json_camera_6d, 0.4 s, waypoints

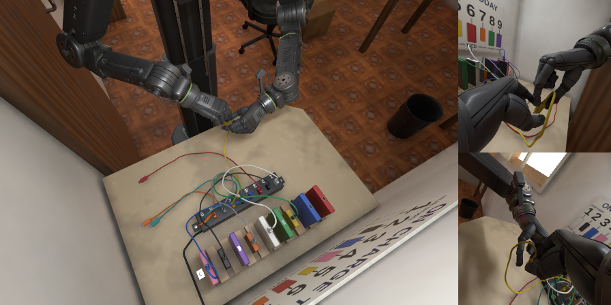R -17 -97 715, 28 44 85, 91 15 -38, 0, tips 13 31 104, 13 50 105, 6 38 53, -9 35 47, -18 35 43. L -9 -87 729, -84 18 51, 20 -77 61, 10, tips 12 -23 104, 13 -56 105, 6 -36 59, -8 -34 52, -18 -33 47. Base. Camera 759, 1 -43 -90
{"right": {"position": [-0.017, -0.097, 0.715], "rotation": [0.296, -0.886, 0.358, 0.914, 0.154, -0.376], "gripper": 0.000, "thumb": [0.013, 0.031, 0.104], "index": [0.013, 0.050, 0.105], "middle": [0.006, 0.038, 0.053], "ring": [-0.009, 0.035, 0.047], "little": [-0.018, 0.035, 0.043]}, "left": {"position": [-0.009, -0.087, 0.729], "rotation": [-0.502, -0.616, -0.608, 0.204, -0.767, 0.609], "gripper": 0.010, "thumb": [0.012, -0.023, 0.104], "index": [0.013, -0.056, 0.105], "middle": [0.006, -0.036, 0.059], "ring": [-0.008, -0.034, 0.052], "little": [-0.018, -0.033, 0.047]}, "base": [0.000, 0.000, 0.000]}

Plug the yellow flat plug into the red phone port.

{"right": {"position": [-0.017, -0.097, 0.715], "rotation": [0.296, -0.886, 0.357, 0.914, 0.154, -0.375], "gripper": 0.000, "thumb": [0.016, 0.048, 0.097], "index": [0.016, 0.035, 0.099], "middle": [0.006, 0.038, 0.053], "ring": [-0.009, 0.036, 0.047], "little": [-0.018, 0.034, 0.043]}, "left": {"position": [0.015, -0.097, 0.708], "rotation": [-0.516, -0.586, -0.625, 0.170, -0.785, 0.596], "gripper": 0.011, "thumb": [0.012, -0.023, 0.104], "index": [0.012, -0.056, 0.105], "middle": [0.005, -0.037, 0.062], "ring": [-0.008, -0.034, 0.055], "little": [-0.018, -0.033, 0.049]}, "base": [0.000, 0.000, 0.000]}
